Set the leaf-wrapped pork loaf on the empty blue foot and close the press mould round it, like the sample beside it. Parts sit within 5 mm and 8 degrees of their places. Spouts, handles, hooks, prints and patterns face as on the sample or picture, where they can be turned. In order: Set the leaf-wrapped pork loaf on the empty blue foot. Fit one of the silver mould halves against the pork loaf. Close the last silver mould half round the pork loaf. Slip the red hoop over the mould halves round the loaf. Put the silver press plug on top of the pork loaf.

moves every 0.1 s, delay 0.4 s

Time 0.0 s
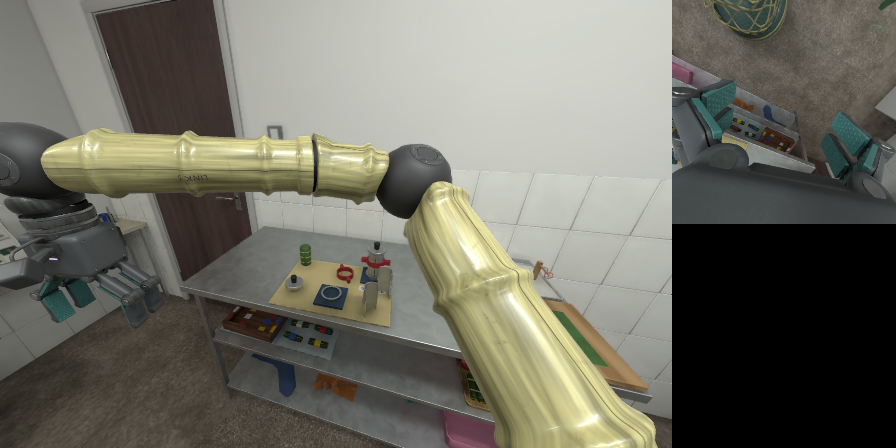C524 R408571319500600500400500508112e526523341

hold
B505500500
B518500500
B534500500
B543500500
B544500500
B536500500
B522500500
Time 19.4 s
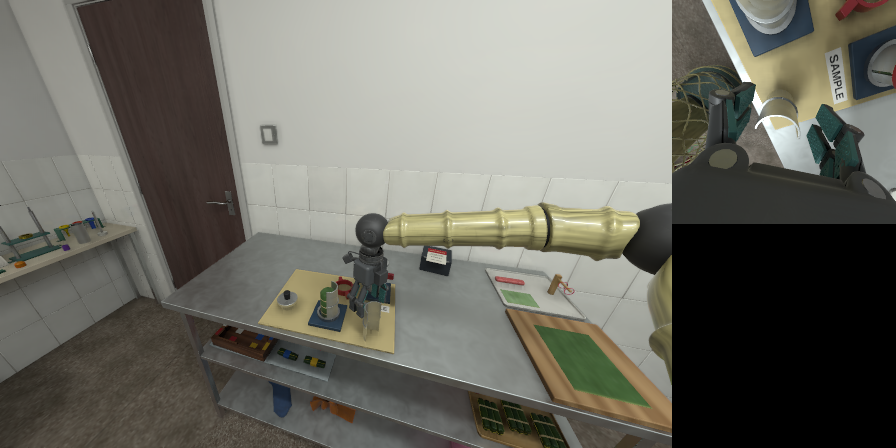C524 R519622379500600499578500563079e626543328

hold
R500500500500500500475
hold
hold
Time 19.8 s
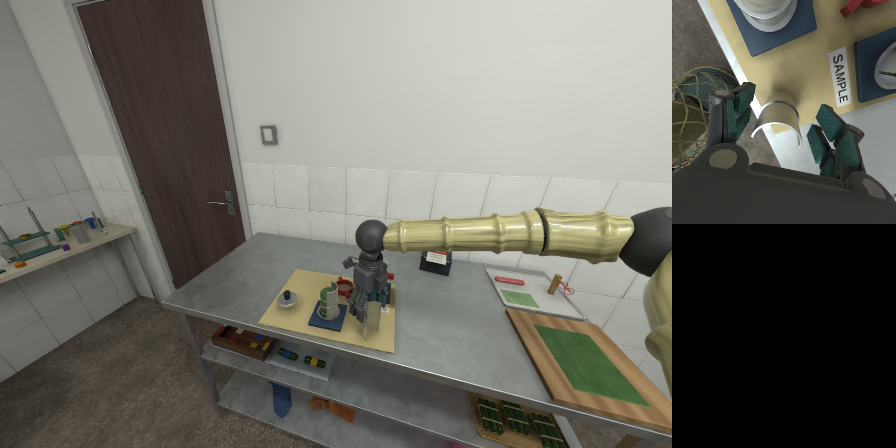C524 R519625379500600499578500563079e626544328

hold
hold
hold
R499493500
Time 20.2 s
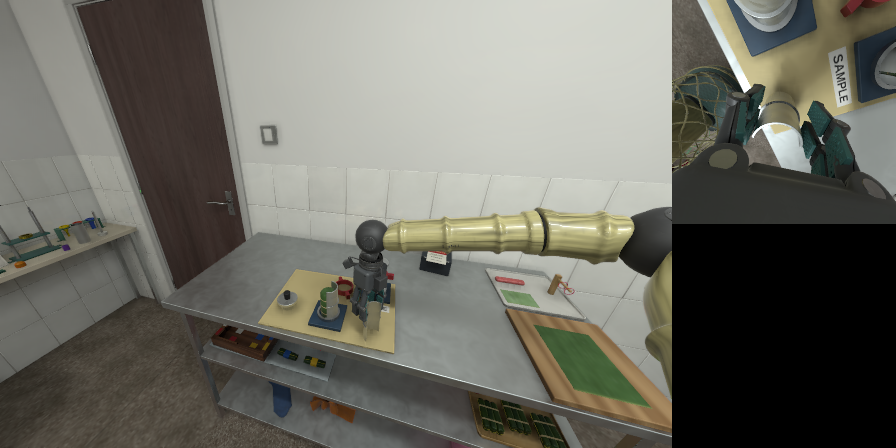C524 R519625379500600499578500563058e626544328

R499481500500499500500
R495467497500497500500
R488456493500493500500
R475460488499490500500e486484503
R461473483499489500500e476488511
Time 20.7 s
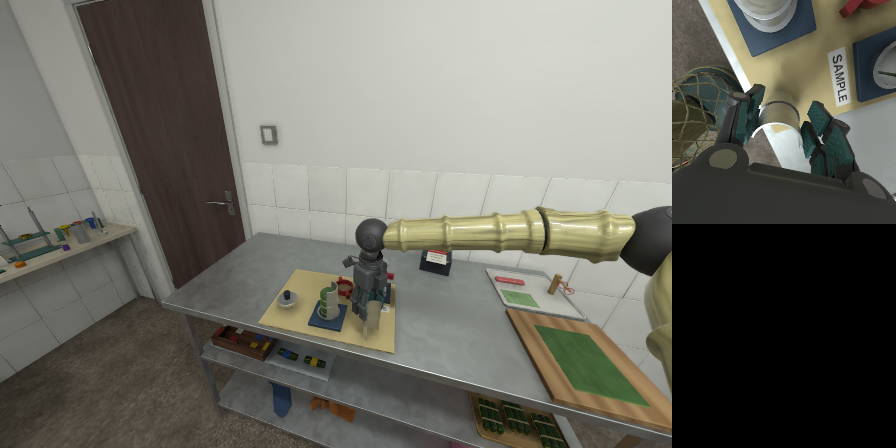C524 R519623379500600499578500563058e626544328

R451489485500488500500e466491518
R445496491500486500500e458494523
R444499501500486500500e453499526
R445501510500486500500
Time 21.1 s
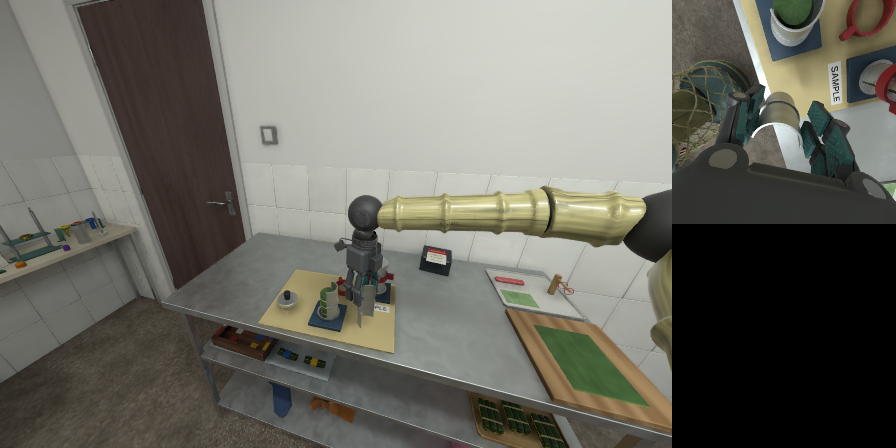C524 R512607376500600499570501571058e623537327

R447501516500486501500
R448501521500486501500
R456505529500486501500
R470511539501487500500
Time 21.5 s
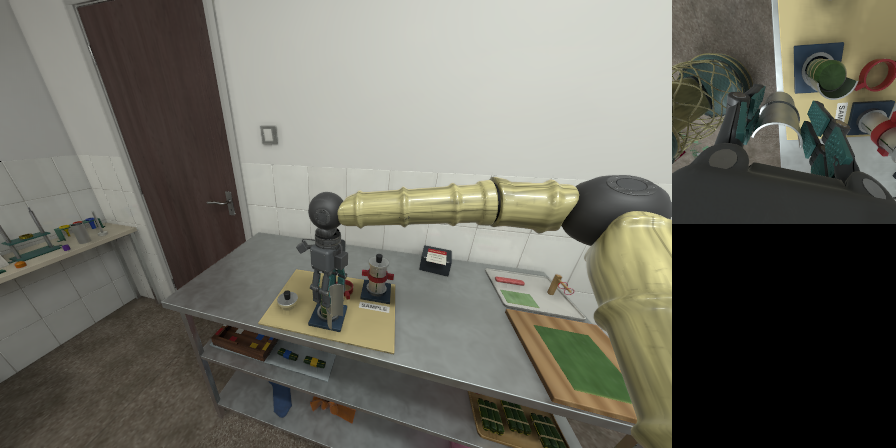C524 R489606373501600499554500584058e605534337

R492516541501489500500
R517519536501491501500
R530518524501494501500
R529514510
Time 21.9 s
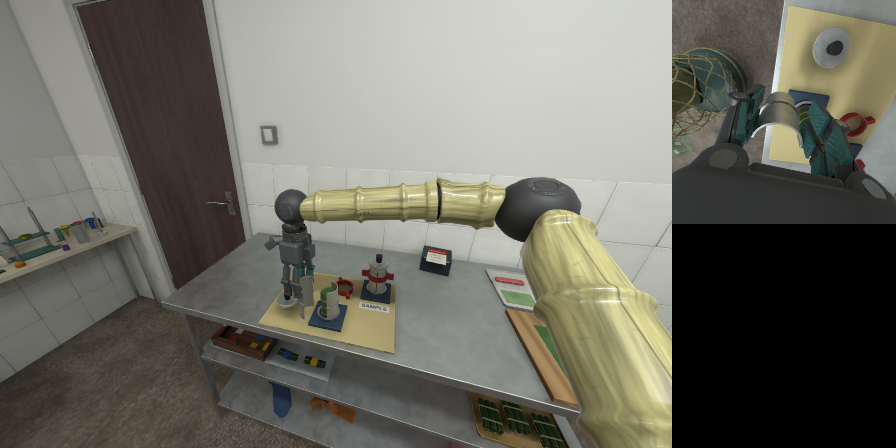C524 R468607384501600498535502594058e584537346

R521509500
R516506497
R512503498e512505498
R506501499
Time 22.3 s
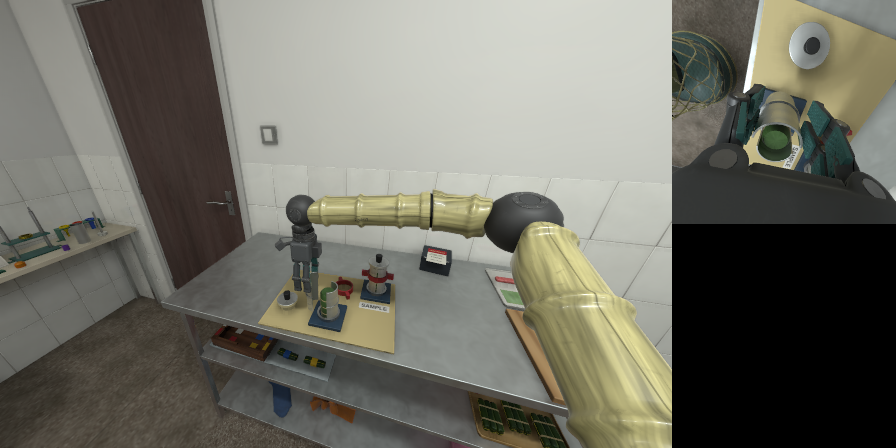C524 R474615396500600499524501597058e582544349

hold
hold
hold
hold
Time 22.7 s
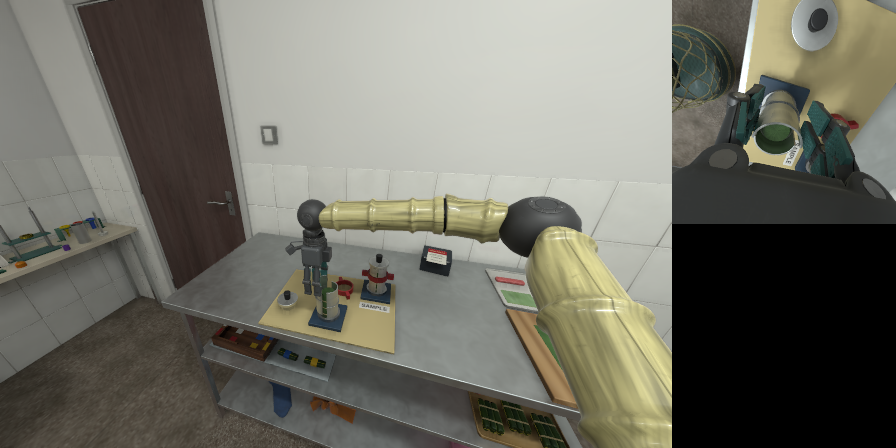C524 R481617396500600499524501597058e590546348

R501500500
R502501499500499500500
R503502499
R504503499
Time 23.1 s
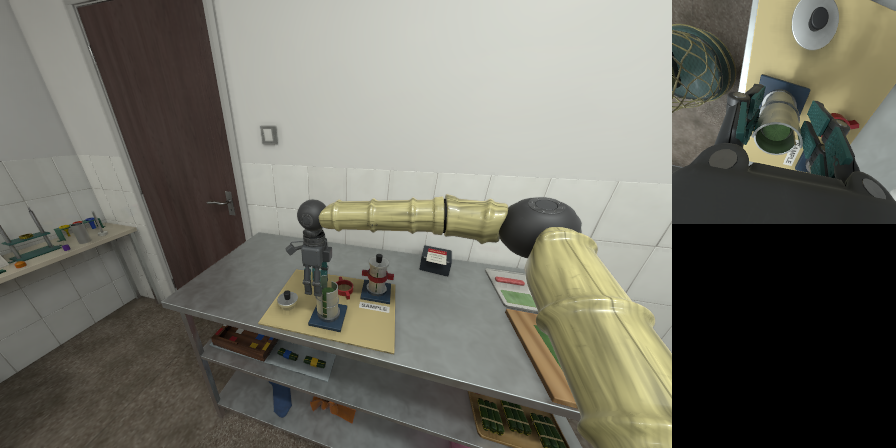C524 R481617396501600499524501597058e590547348

R505503499501500500500
R504503498
R502503499
R500505500
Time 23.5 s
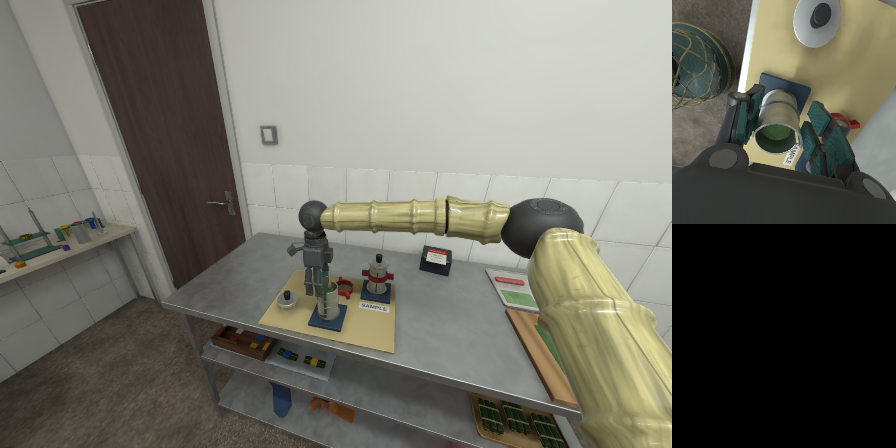C524 R482618395500600499523501597058e591547348

R500506500
R500506500
R500505500
R500504500
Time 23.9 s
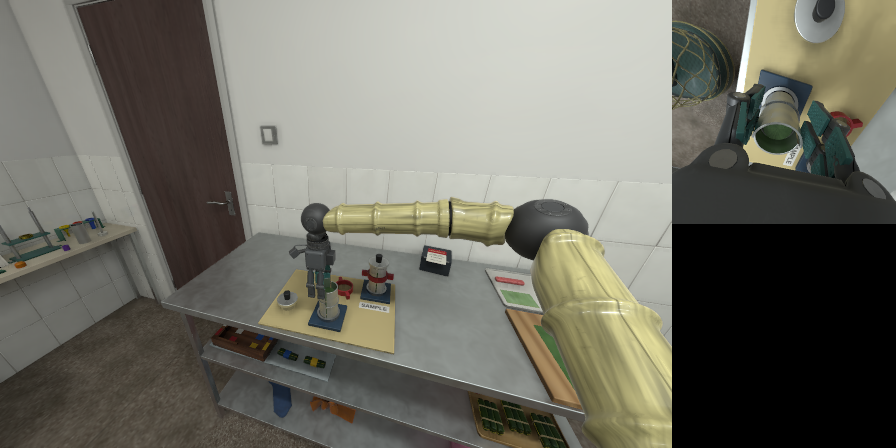C524 R483619395500600500523500597058e593547347

hold
hold
R499501499500500500532
hold
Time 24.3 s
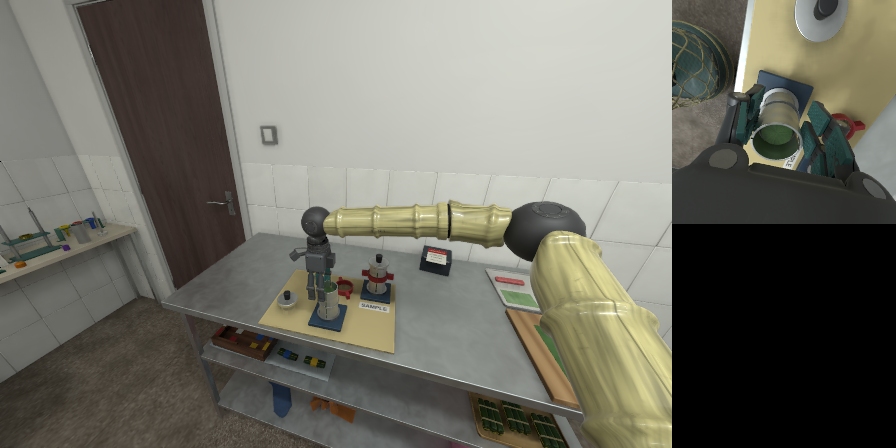C524 R483622395500600500523500597058e593549348

R500500500
hold
R500497500
R500487500
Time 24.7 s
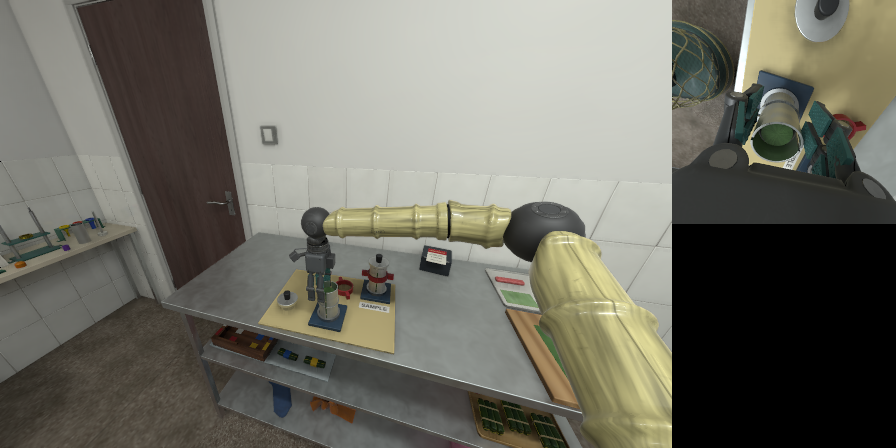C524 R483622395500600500523500597070e592549348

R501474502500502500500
R506459509500506500500
R512455519500511500500
R522468534500515500500
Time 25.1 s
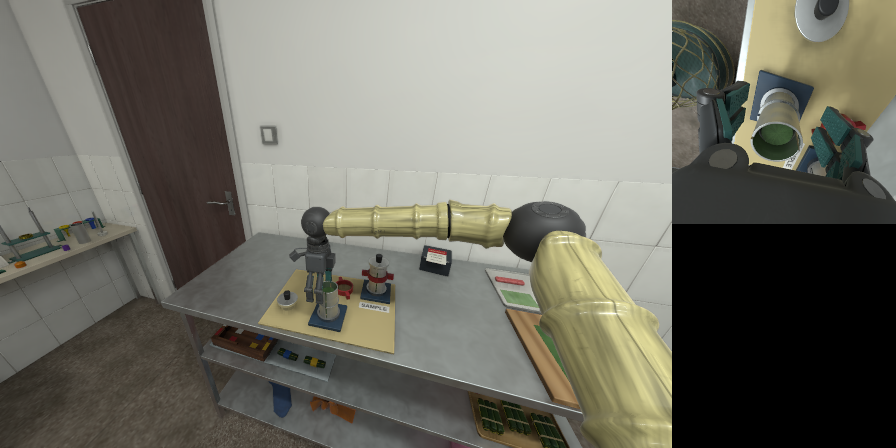C524 R483621395500600500523500597090e592549348

R530486545500517500500
R533501551500519500500
R531513548500519500500
R523533536500519500500e501521507
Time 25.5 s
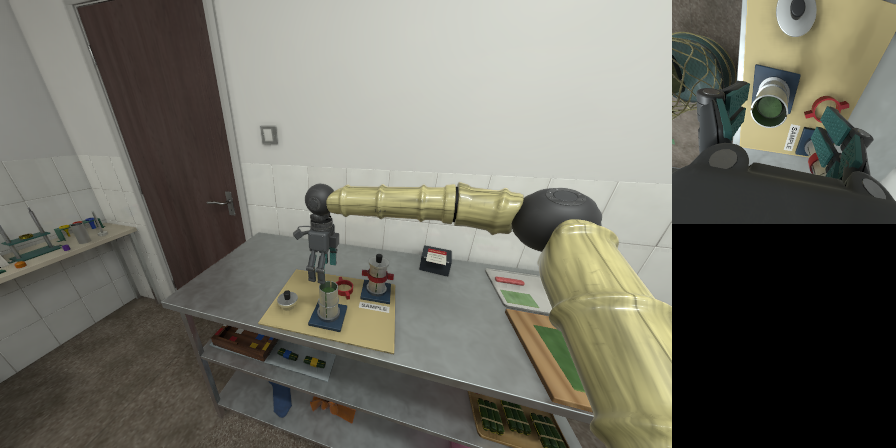C524 R487605401500600500534500594090e593542345

R515551524501518500500e502527509
R510560514501516499500
R505557507501513499500
R501547502501509500500
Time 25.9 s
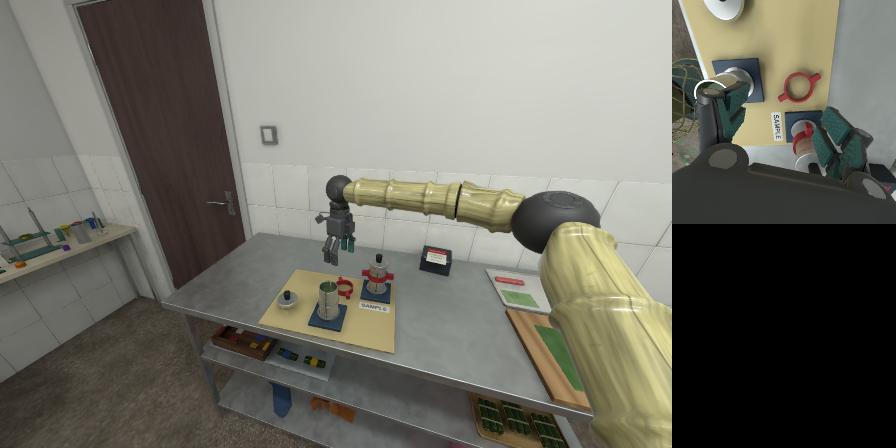C524 R500607422500600499559501581090e593543346

R499532500501505500500
R500516500
hold
hold
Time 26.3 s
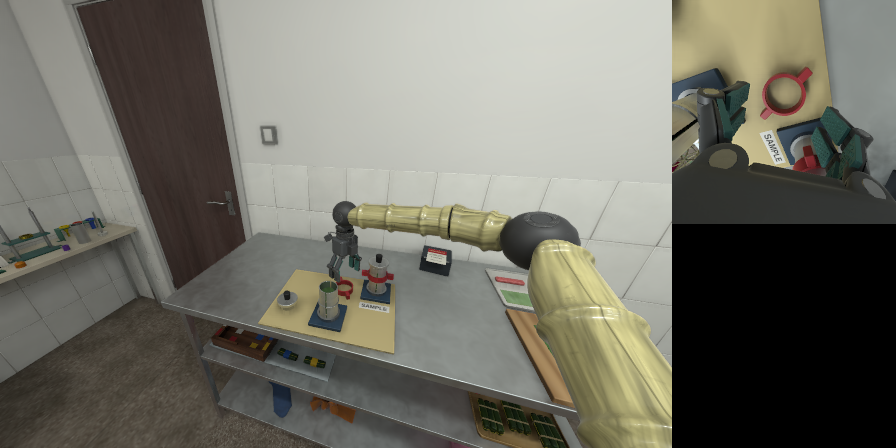C524 R504631427500600499575501566090e594554349

hold
R499510500
R498519500499500500500
R498520500
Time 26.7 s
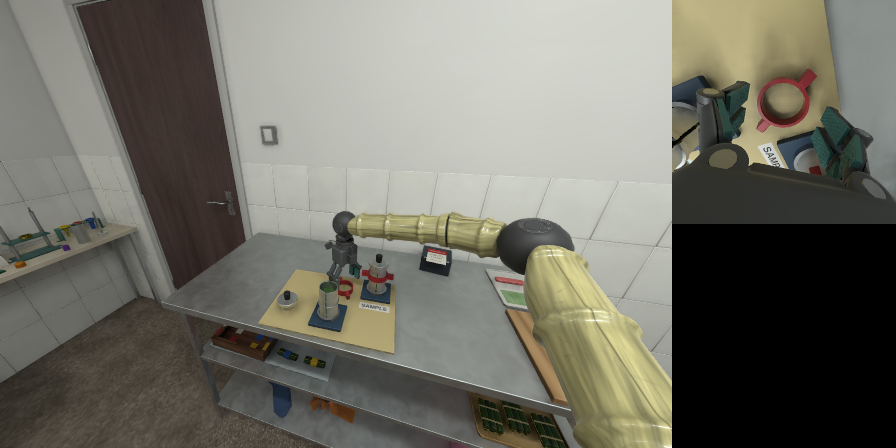C524 R504637427500600500577500564090e594558350

R500515500
R500508499
hold
hold
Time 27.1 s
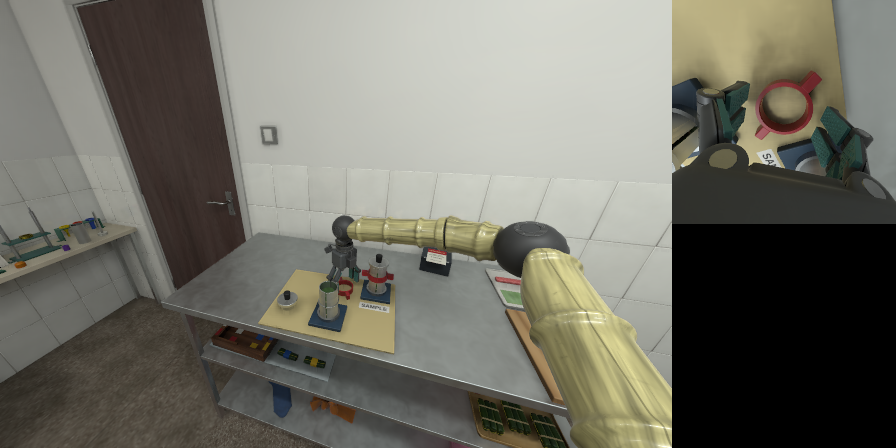C524 R503642427500600499577501564090e593560351

hold
R501499500500500500470
hold
R500500500
hold
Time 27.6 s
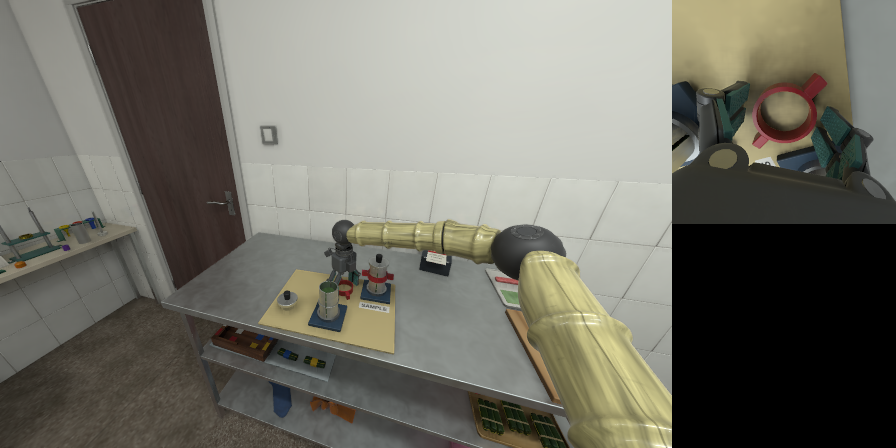C524 R503645427500600499577501564090e593562351

R499499499
R499489499500498500500
R499476500500495500500
R499461498500489500500
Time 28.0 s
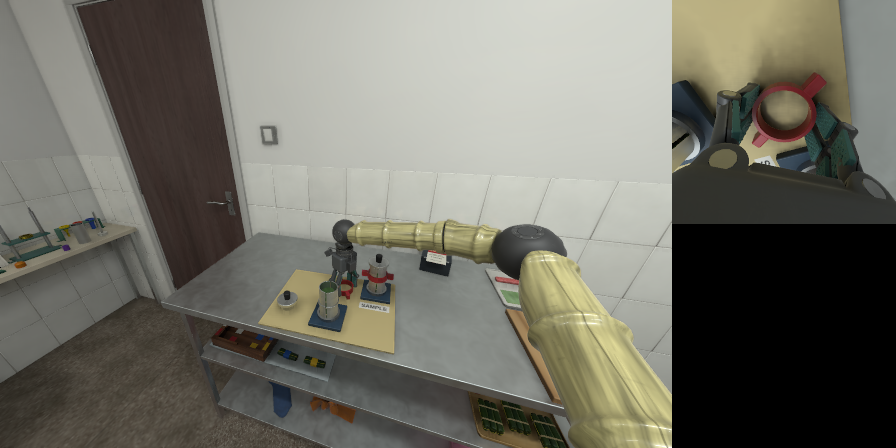C524 R503645427500600499577501564070e593562351

R498451496500481500500
R496447492500475500500
R494448487499471500500
R491453478499469500500
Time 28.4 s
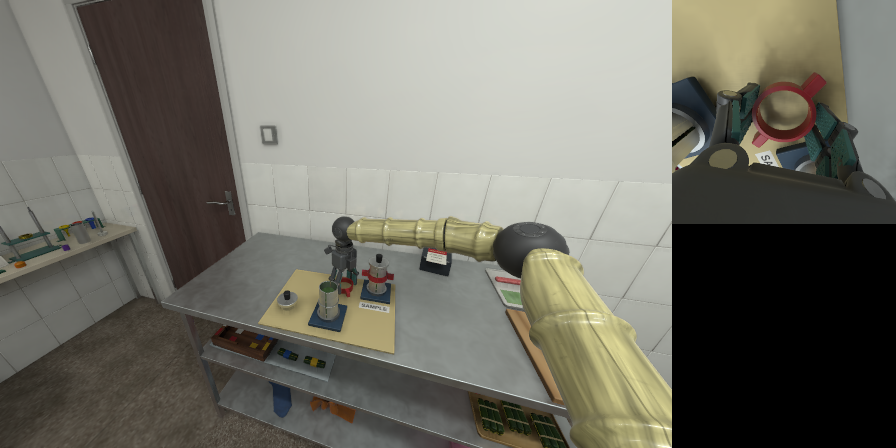C524 R503640427500600499575501566070e593560351

R488461470500468500500e507487493
R484474460500469500500
R481488454499471500500
R480500454499475500500
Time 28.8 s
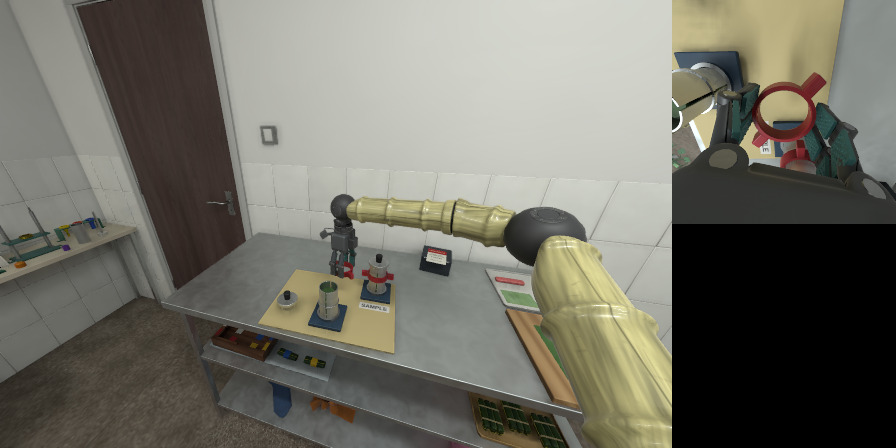C524 R502619424500600499547501588070e594550348

R481506458499480500500
R487510469499488500500
R492512482499494500500
R497509492
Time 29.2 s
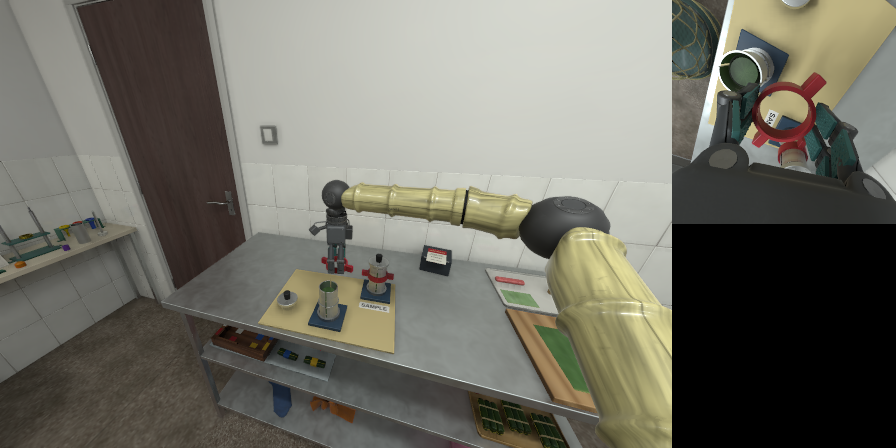C524 R495606407500600500503500600070e598545345

hold
hold
hold
R500504500
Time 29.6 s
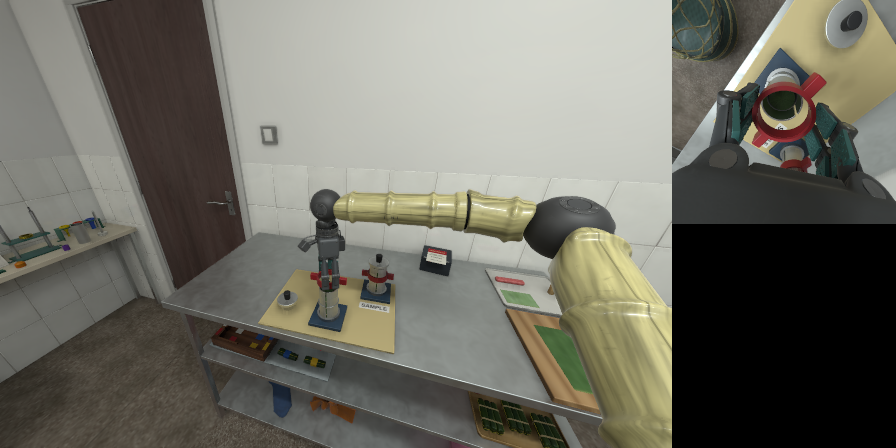C524 R490610394501600500482500598070e599545344

R500508500
R500509500
R500509500501500500500
R500510500
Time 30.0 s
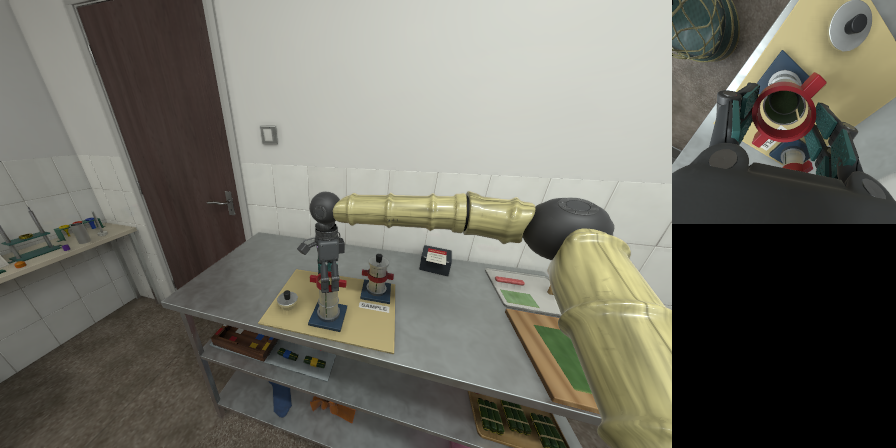C524 R490611393501600499482501598070e599546344

R500511500
R500512500
R500513500
R500513500
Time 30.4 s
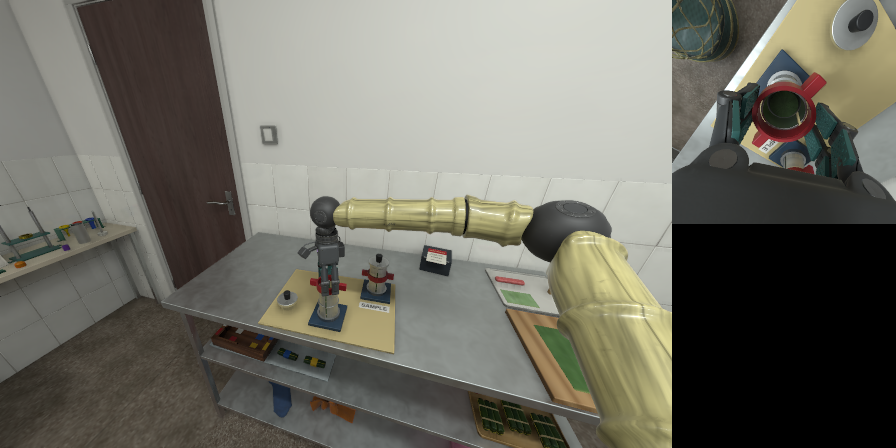C524 R490615393501600500482501598070e599547345

R500514500
R500514500e500510503
R500513500
R500512500
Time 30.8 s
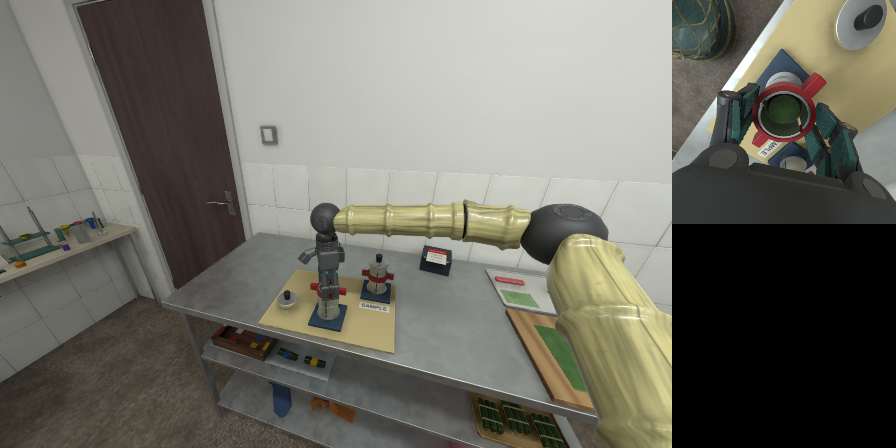C524 R490619393501600500482500598070e599549345

R500511500
hold
R500504500
hold
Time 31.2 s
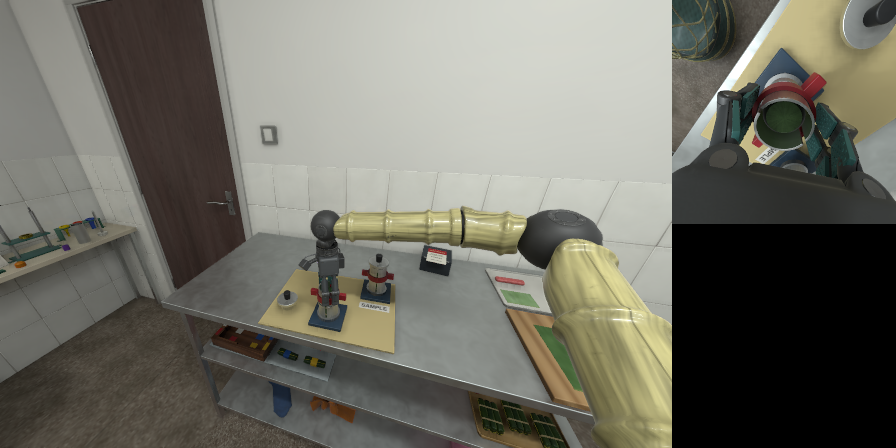C524 R490624393501600500482500598070e599552346

hold
R500500500
hold
hold
hold
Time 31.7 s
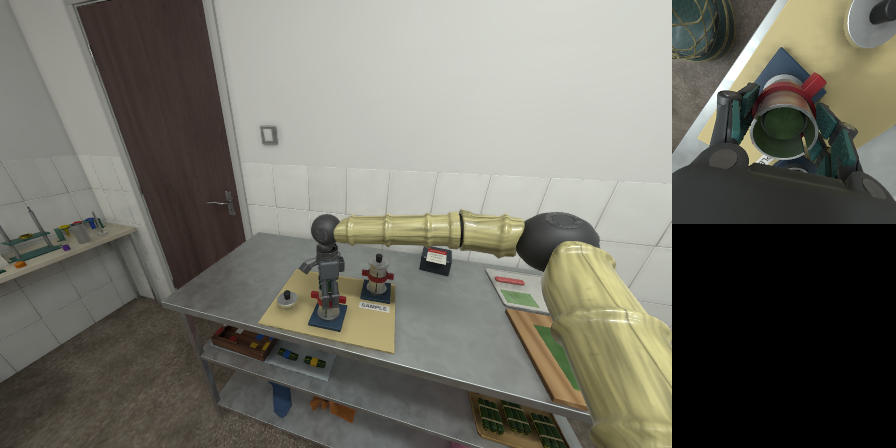C524 R490627393501600500482500598070e599554347

R499500500500500500515
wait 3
R500496500
R500486500
R499472500
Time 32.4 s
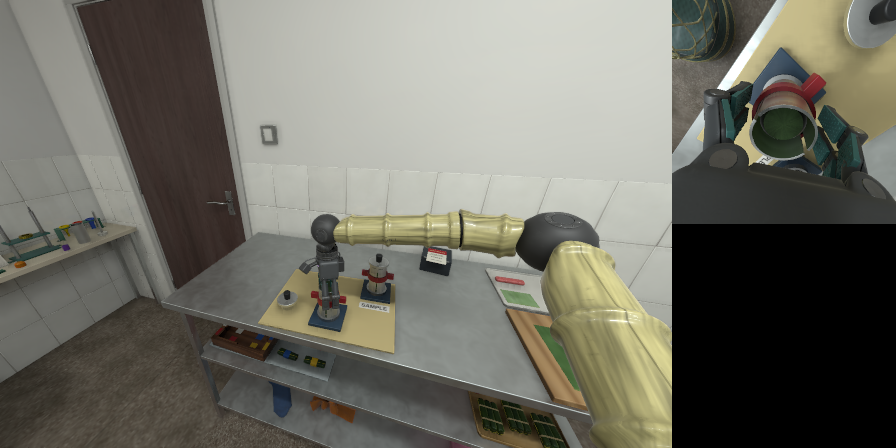C524 R490627393501600500482500598085e599554347

R497456501
R487455504500499499500
R467474511500498499500
R449497517500497500500
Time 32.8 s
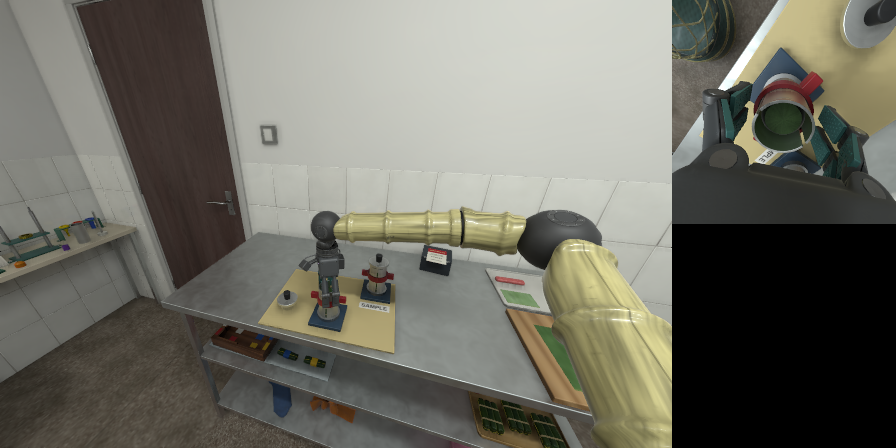C524 R490623393500600500482500598085e599552346

R442512520500497500500
R445519518500497500500
R450527516501497500500e449521516
R459532514501497501500
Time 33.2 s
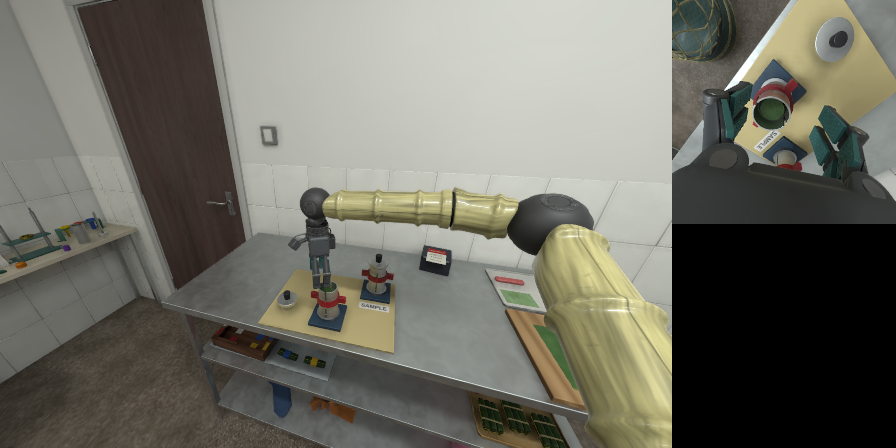C524 R480608397501600500480500598085e592544347

R475532509
R489525504
R497512501
hold
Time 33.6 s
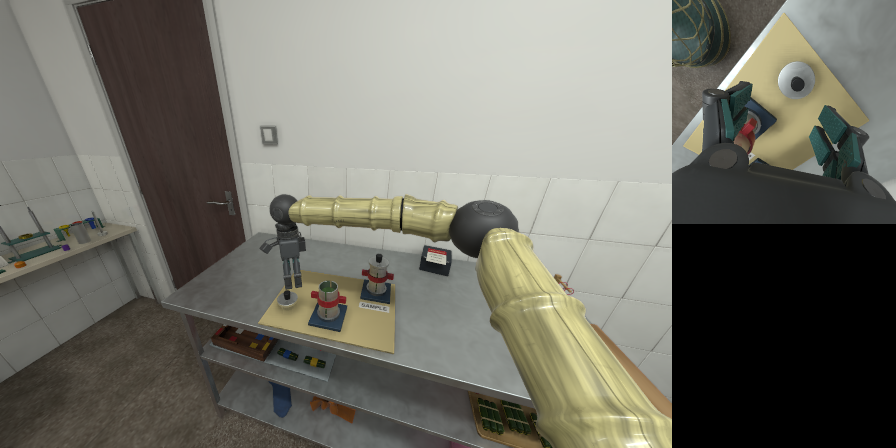C524 R458618404501600499476501597085e569550354

hold
hold
R500513500500500500461
R500524500
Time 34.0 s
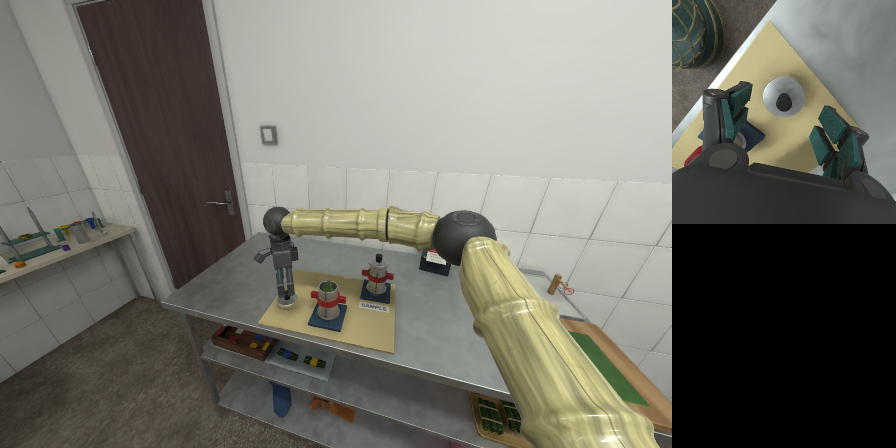C524 R453626406500600500475500597085e562556356

R500525500
R500518500
R500509499
R500503499
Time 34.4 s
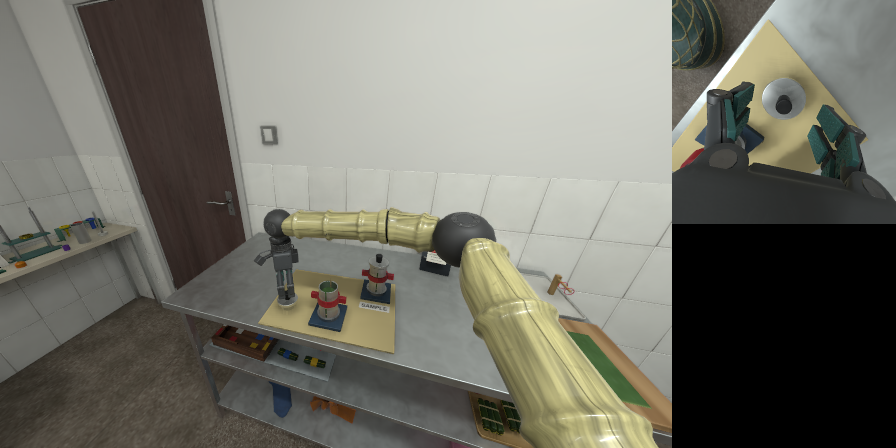C524 R453629406500600500475500597072e562557357

hold
hold
R500500500500500500470
hold
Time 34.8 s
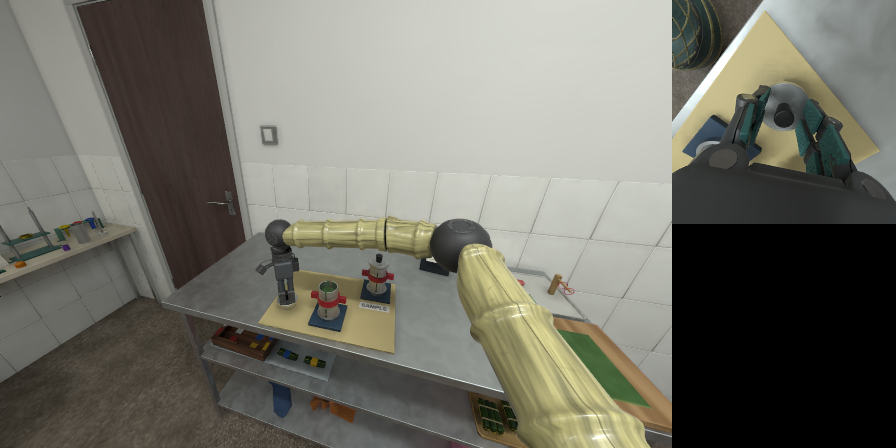C524 R453636406500600500475500597046e562561357

hold
hold
R500497500
R500488499
R501475499501500500495
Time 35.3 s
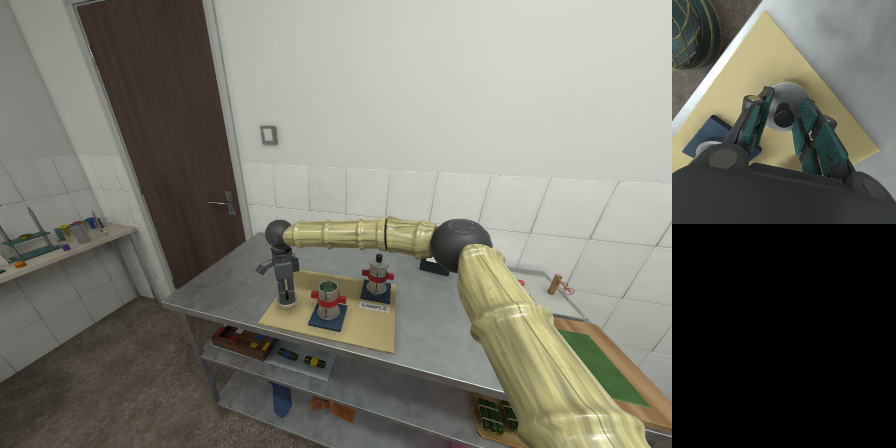C524 R453636406500600500475500597025e562561357

R504461498
R510451496
R519449493
R526452490
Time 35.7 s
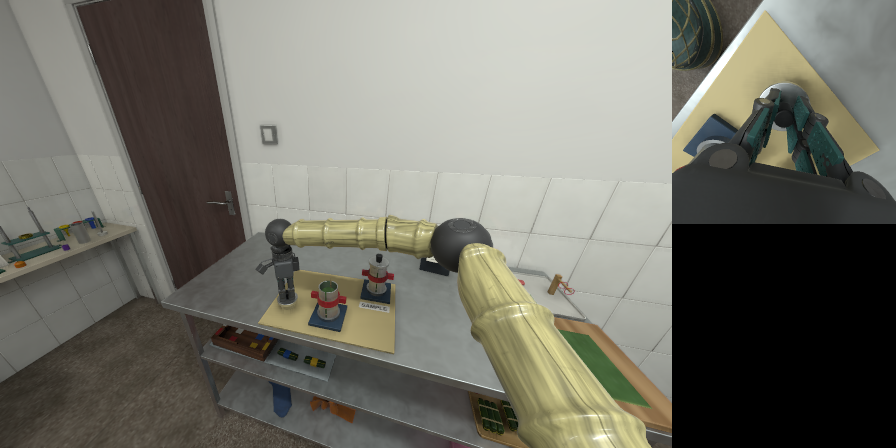C524 R453634406500600500475500597020e562560357

R534459489
R539464487
R543468485
R544474484
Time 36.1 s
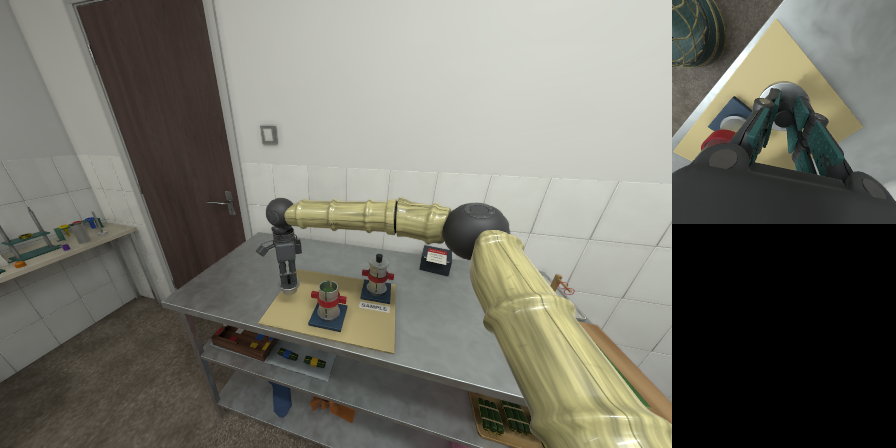C524 R458616404500600501475499597020e567550354

R543488485
R538502487e537505489
R524513492499500499500
R510517497
